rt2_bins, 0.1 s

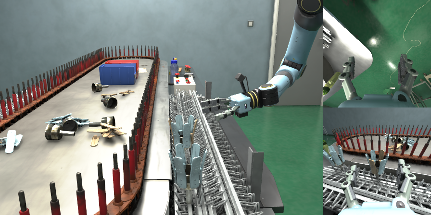R 362 -424 111, 86 -48 -19, -49 -87 2, 96. L 615 241 165, 0 0 -100, 0 100 0, 104. Camera 1160 171 417, -67 -69 -28, -72 70 -1

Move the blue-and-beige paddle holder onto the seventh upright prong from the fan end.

1 128 128 128 128 128 128 19 128 128 128 128 128 128 0
